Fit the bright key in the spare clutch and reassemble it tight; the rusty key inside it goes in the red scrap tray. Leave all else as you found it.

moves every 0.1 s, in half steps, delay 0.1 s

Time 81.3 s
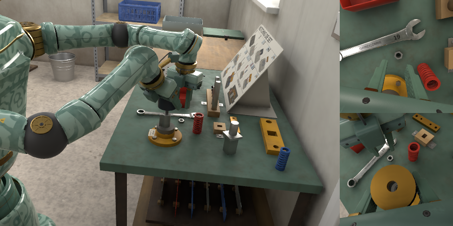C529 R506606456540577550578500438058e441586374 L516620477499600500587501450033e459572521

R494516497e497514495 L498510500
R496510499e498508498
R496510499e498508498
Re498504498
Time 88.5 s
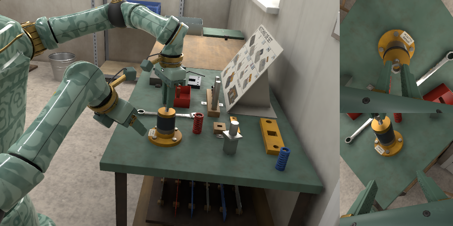C529 R481603417540577550578500438074e428593332 L502606452500600500455500589018e459550510

L500514502
hold
hold
L500498502
L500494502
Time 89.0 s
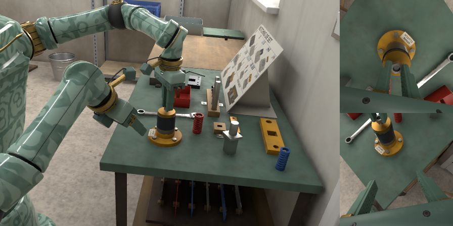C529 R481603417540577550578500438074e428593332 L502608452500600500455500590018e460551510

L500492502
hold
hold
hold
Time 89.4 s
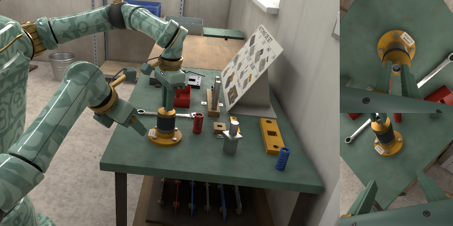C529 R481603417540577550578500437074e428593332 L502608452500600500455500590018e459551510

L500498502
L502500502
L504500503
hold
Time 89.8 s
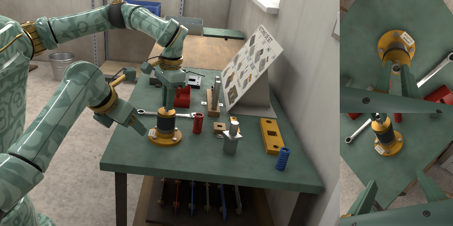C529 R481603417540577550578500438074e428593332 L502607452500600500455500590018e459551510

L501500504
L499500504
hold
L497498504
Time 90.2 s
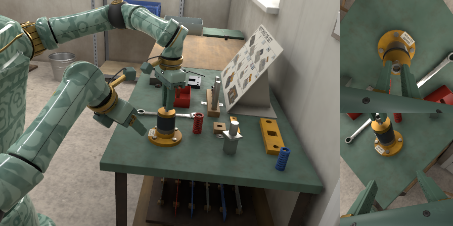C529 R481603417540577550578500437074e428593332 L502607452500600500455500590018e459551510

L498498502
hold
L498498500
L500498498
hold
L500500500
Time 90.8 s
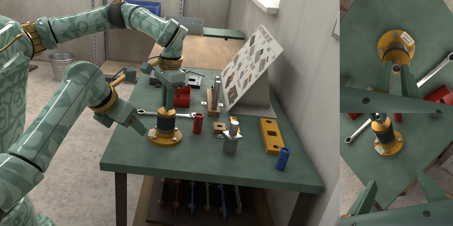C529 R481603417540577550578500438074e428593332 L502607452500600500455500589018e459551510

L500502502
L499502504
L500502502
hold
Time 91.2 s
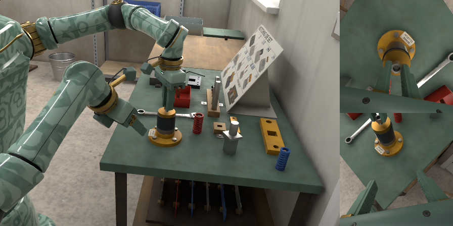C529 R481603417540577550578500438074e428593332 L502607452500600500455500590018e459551510

L500500502
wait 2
L500492502
L500488502
L500488502
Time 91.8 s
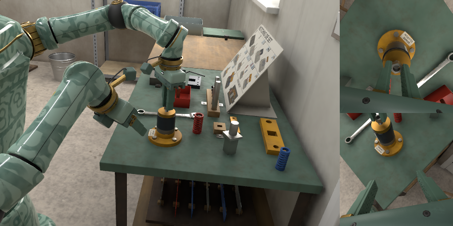C529 R481603417540577550578500437074e428593332 L502607452500600500455500589018e459551510

hold
L498498500
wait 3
L498506500
L498512498
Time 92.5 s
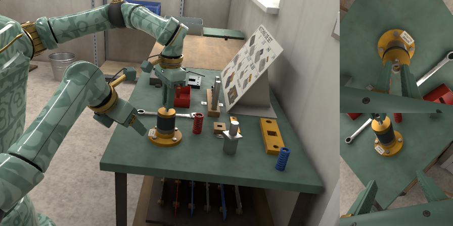C529 R481603417540577550578500438074e428593332 L502606452500600500455500589018e459550510

L500510498
L504504501
L504500503
L503500505
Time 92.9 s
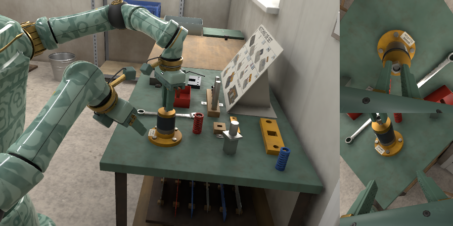C529 R480603417540577550578500438074e428593332 L502608452500600500455500590018e460551510

L501500506
L497500506
L495500503
L494500501
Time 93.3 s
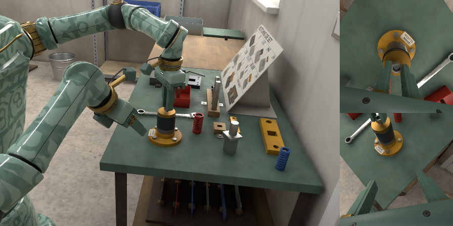C529 R481603417540577550578500437074e428593332 L502608452500600500455500590018e459551510

L494500499
L496500497
L499500496
L501500496
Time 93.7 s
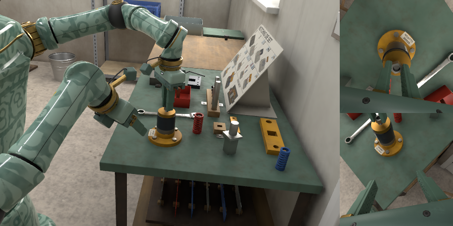C529 R481603417540577550578500438074e428593332 L502608452500600500455500589018e459551510

L500502500
L500502502
L500504502
L500506502
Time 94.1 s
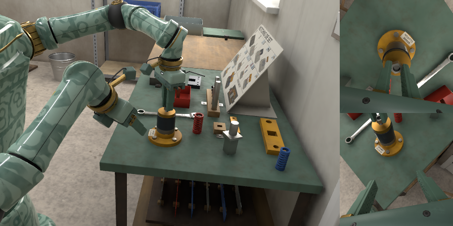C529 R481603417540577550578500438074e428593332 L502608452500600500455500589018e459551510

hold
hold
L500500500
L500494500
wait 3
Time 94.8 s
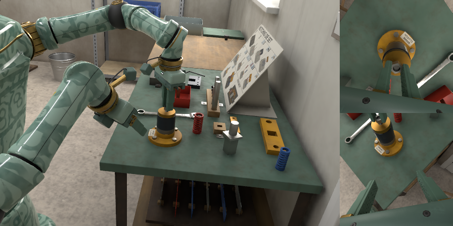C529 R481603417540577550578500437074e428593332 L502608452500600500455500590018e459551510

hold
L498500502
L498506502500508500500
L498506500500546500500
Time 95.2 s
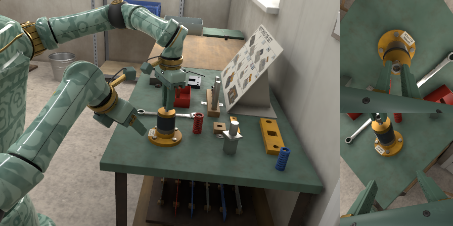C529 R481603417540577550578500438074e428593332 L502607452500600500455500589018e459551510

L500504500500586500500
L500504500502606502500
L500504502502610502500
L500504502502612500500
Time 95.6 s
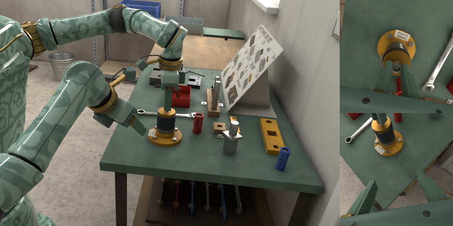C529 R481603417540577550578500438074e428593332 L502608452500600500506500600018e460556511

L500504502502614500500
L500504502502612500500
L500504502502612500500
L500504502502612500500
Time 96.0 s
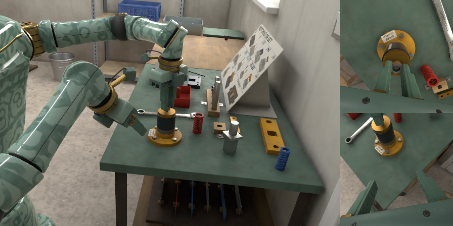C529 R481603417540577550578500437074e428593332 L502608452500600499577500564018e462562511

L500504502502612500500
L500504502502612500500
L500504502504612501500
L500504502502614500500
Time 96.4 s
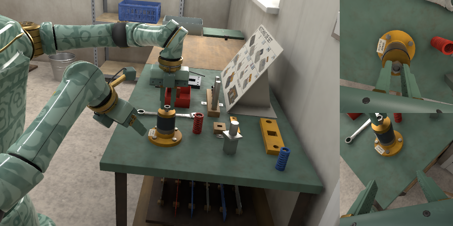C529 R481603417540577550578500437074e428593332 L502607452500600499599500488018e462568510

L500504502502614500500e502540488
L499504504502612500500e501528492
L500502502502612500500e501514496
L500502502502614500500e500504498
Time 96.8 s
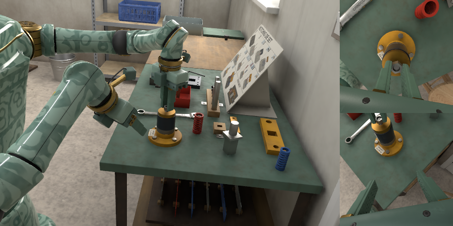C529 R481603417540577550578500438074e428593332 L502607452500600499559499419018e463575508

L500502502502614500500e500504500
L500502502502612500500e500500500
L502502502502612502500e500500500
L502502502502612500500e500500498
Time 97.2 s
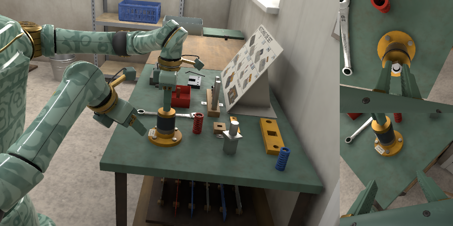C529 R481603417540577550578500438074e428593332 L502608452500600499481499402018e463575508

L502502502502608500500e500498500
L502502502502592500500
L500502502502570500511e500498502
L500502502502538500500
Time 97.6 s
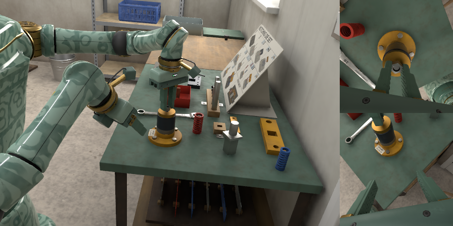C529 R481603417540577550578500437074e428593332 L502608452500600500415500447018e463575508

L500500502500514500500
hold
hold
hold
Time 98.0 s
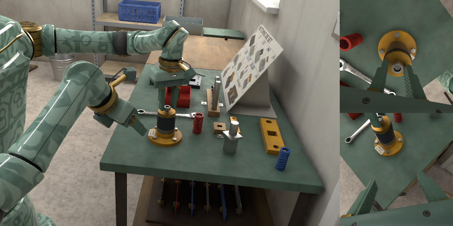C529 R481603417540577550578500438074e428593332 L503608452500600500410500457029e463575509

L498498500500452500500
L498498500500406498500
L500498500500388498500
L500498500500388498500
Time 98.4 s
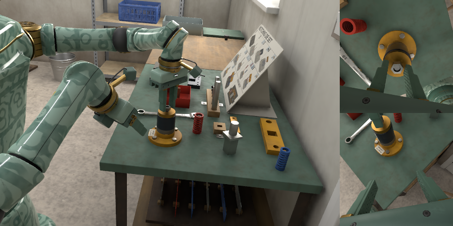C529 R481603417540577550578500438074e428593332 L502608452500600500436500423029e463572509

L500498502498386498500
L498498502498386498500
L498498500498386500500
L498498500498386500500
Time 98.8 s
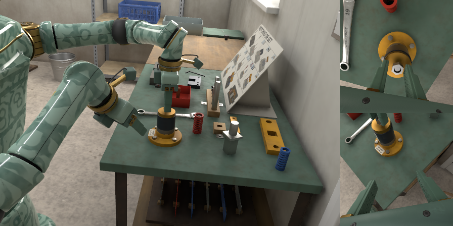C529 R481603417540577550578500438074e428593332 L502608452500600500514500401029e462565511

L500500500500388500500
L500500500500388500500
L498498500498386498500
L498498500498386498500
